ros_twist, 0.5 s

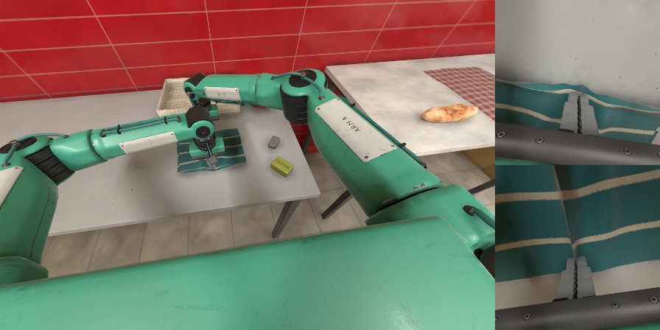R 705 77 15, -1 0 -100, -6 100 0, 2. L 521 66 15, 1 0 -100, -7 100 0, 2. Base. Head -9 54. Camera 126 -10 549, 57 -9 -82, -15 -99 0

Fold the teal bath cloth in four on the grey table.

right_twist: {linear: {x: -0.001, y: 0.000, z: 0.088}, angular: {x: 0.00, y: -0.02, z: -0.02}}
right_gripper: {position: 0.000}
left_twist: {linear: {x: -0.001, y: 0.000, z: 0.090}, angular: {x: 0.00, y: 0.00, z: 0.00}}
left_gripper: {position: 0.001}
cmd_vel: {linear: {x: 0.000, y: 0.000}, angular: {z: 0.000}}
head: {pan: 0.00, tilt: 0.00}
